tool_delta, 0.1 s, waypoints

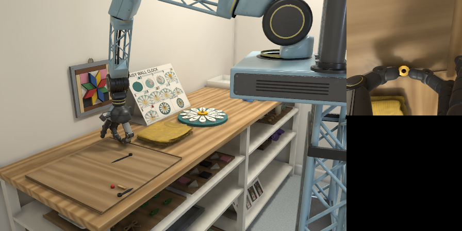R -256 563 1330, -2 100 2, -70 -3 71, 17, tips 0 -22 158, 30 111 168, 0 18 160, -30 111 168. Base. Camera 583, -1 32 95, 100 3 0

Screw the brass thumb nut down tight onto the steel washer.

R495501458500500500485t500508496i500487508m500489494r500487508 B500500500
